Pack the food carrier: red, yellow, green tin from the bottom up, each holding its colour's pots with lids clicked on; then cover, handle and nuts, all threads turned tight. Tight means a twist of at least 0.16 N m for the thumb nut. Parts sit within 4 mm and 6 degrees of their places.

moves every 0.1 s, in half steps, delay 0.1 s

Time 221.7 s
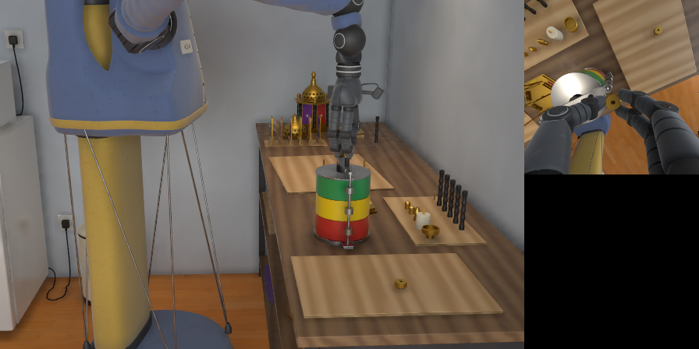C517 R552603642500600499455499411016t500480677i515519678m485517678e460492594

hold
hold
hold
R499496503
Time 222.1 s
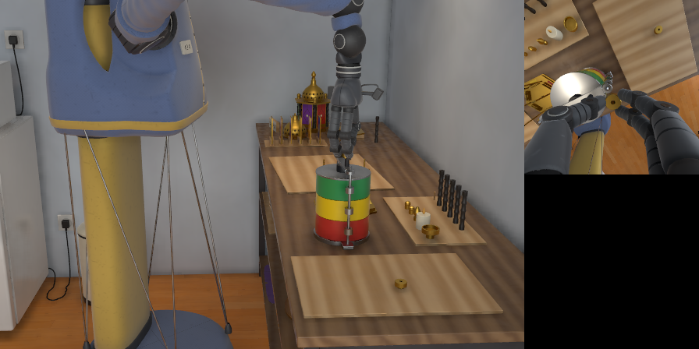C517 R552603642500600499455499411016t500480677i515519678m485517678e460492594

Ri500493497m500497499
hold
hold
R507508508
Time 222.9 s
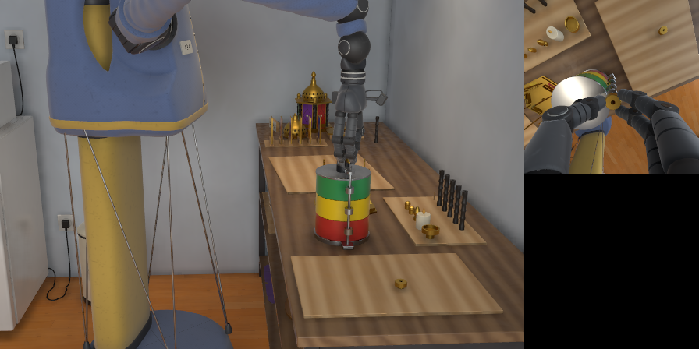C517 R555607644499600499455499411016t500480677i515519678m485517678e464492595

R497512503
R497512503
R499512503
hold
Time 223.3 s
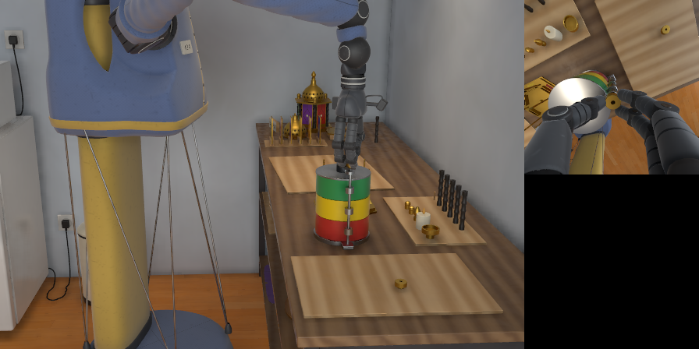C517 R555610644500600499455499411016t500480677i515519678m485517678e465494595

hold
hold
R497498503500540500500t500507498i500493498e501508497
R497498503502580499500t500508497i500492497m500496499
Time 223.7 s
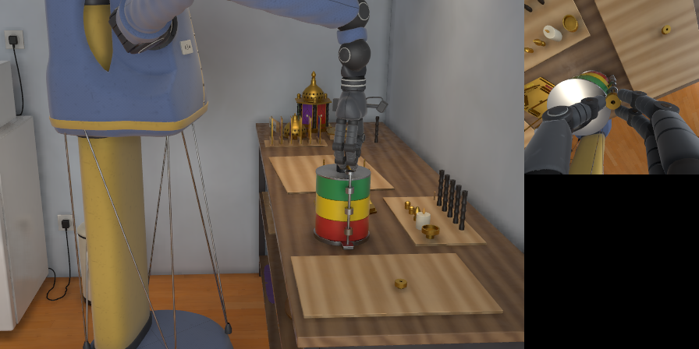C517 R555611644500600499453499412016t500480677i515519678m485517677e465495595

R497498503502598499500e499514496
R497498503500600500500
R497496503500602500500i500493498m500498500
R496498501500602500500e498516494
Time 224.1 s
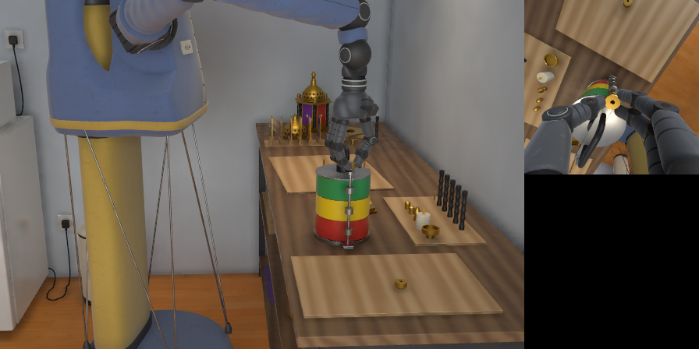C517 R556611644500600500407499463015t500479677i515518677m485516677e465496594

R496498501500600500500
R494498502500600500500e499512496
R494498502502600499500
R494496502502570499500
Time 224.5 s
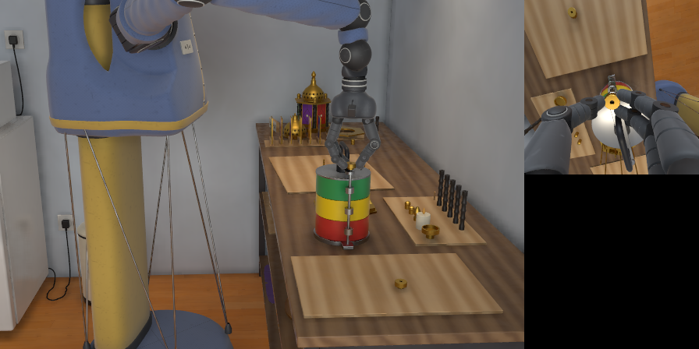C517 R556611644500600500406500533016t500478677i515517677m485515678e464499593

R494496502501534502500t500508497i500495498
Rt500503499i500498499m500499500
R495496504498498501500t500499500i500501500m500501500
R494488502500496500500t500498500i500502500m500502500e499490503
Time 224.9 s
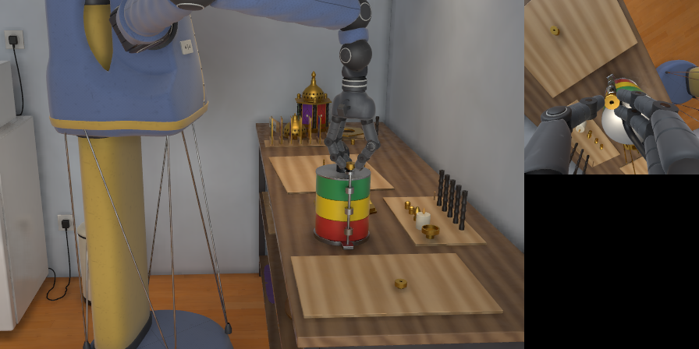C517 R556611644499600501416499554017t500477677i515517677m485515678e464500593

R496478501t500502499i500501501m500501500e497478505
R499472503t500507498i500499500m500497499e497480505
R501476502500498500500t500509497i500496499m500495498
R503484501498468501500t500507498i500495499m500495499
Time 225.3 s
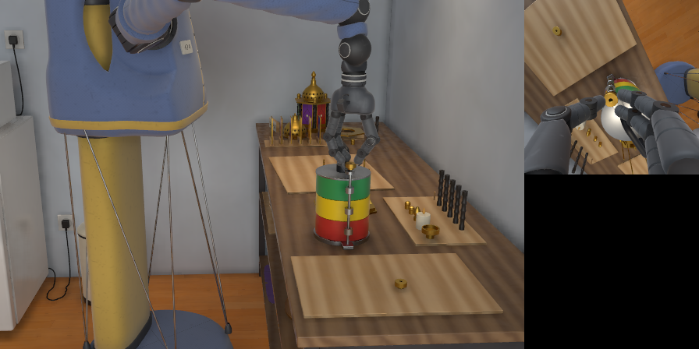C517 R555607643499600501415499552012t500481676i515517677m485514677e463496593

R503492503498430501500t500499501i500500501m500501501
R500496506500408500500t500501502i500498501m500499502e506490505
R498496507500402500500i500497501m500498501
R498496507500402500500t500504500i500495500m500496500
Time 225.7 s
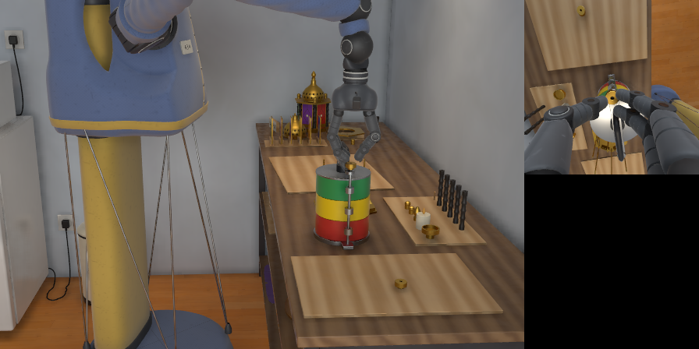C517 R556606644499600501400499505009t500483676i515515678m485513678e464494594

R498496507498402501500t500505500i500495500m500495500e503492503
R498496507499402498500t500505500i500495500m500495500
R495496506499402498500t500505500i500495500e497490503
R493498504500402500500t500501500i500499500m500499500
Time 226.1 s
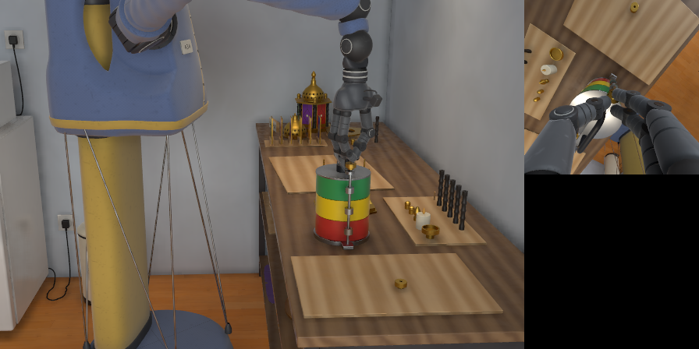C517 R556606645499600500427499431000t500489677i515509678m485507678e464491595

R495496506498402501500t500504499i500497499m500497499
R495496504498402501500t500506497i500495498m500494498e498494501
R495498504500402500500t500508497i500494498
R494496502500402500500t500505498e494488502
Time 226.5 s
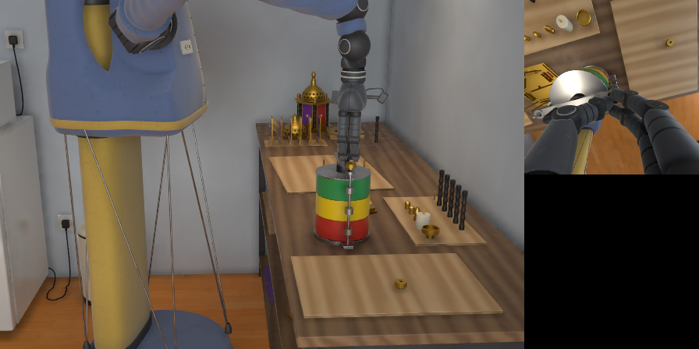C517 R555606645500600499490499401000t500492675i515506677m485505677e464489596

R494496502500402500500t500501500i500499500m500499500
R494498502500412500500
R494510502498446501500m500499500
R497518503498480501500t500501500i500499500m500499500
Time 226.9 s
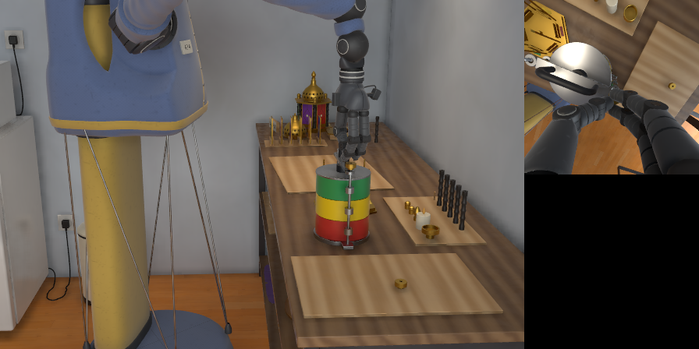C517 R554606645500600500545500411000t500492676i515506678m485505678e463487596

R499512504
hold
R497510503502500499500
hold
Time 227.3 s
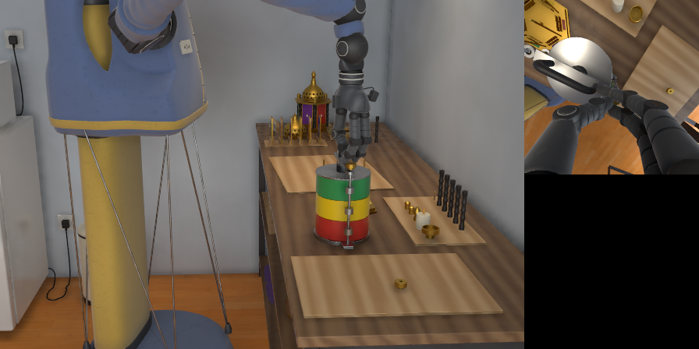C517 R554607645500600499548499412000t500492676i515505677m485505677e464488596

hold
R499510504500542500500e506508500
R502510506500582500500m500501500e508512500
R502510506502600499500e505518496
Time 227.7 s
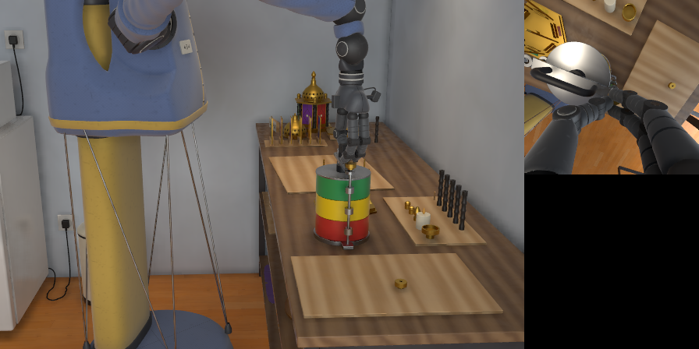C517 R555607645500600499531499405000t500491676i515505677m485504677e464488596

R501510504502600499500e505522494
R501508502502602499500t500502499m500500501e505522494
R501508502502602499500e503520495
R500508500502602499500m500500501
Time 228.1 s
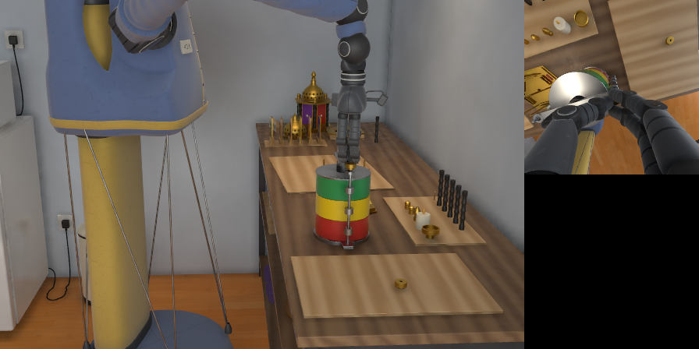C517 R555608645500600499460499408000t500491676i515504677m485505677e465490596

R500508500502602499500
R500508500501602502500e502522493
R497508499501602502500e503518495
R497508499500604500500t500504498i500501500m500499500e498516494
